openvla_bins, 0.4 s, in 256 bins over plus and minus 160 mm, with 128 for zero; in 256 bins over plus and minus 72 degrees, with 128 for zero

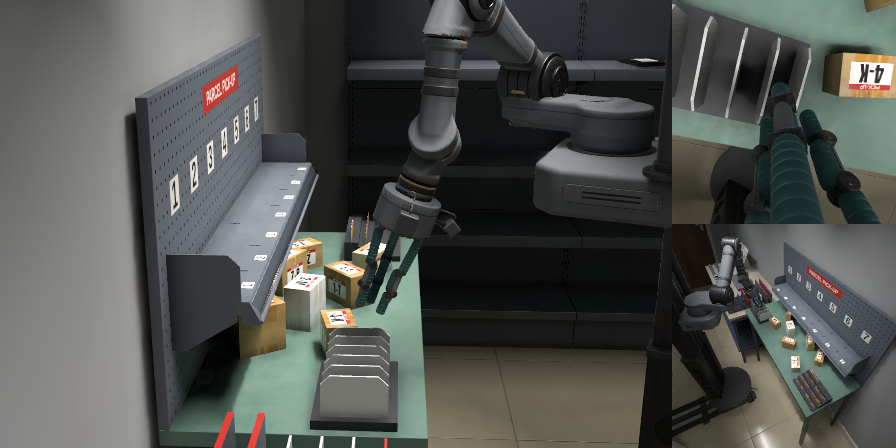R 61 129 1520, -33 90 29, -78 -43 45, 28. Camera 706, -1 -96 -29

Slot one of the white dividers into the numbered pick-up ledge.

117 161 154 128 129 129 55
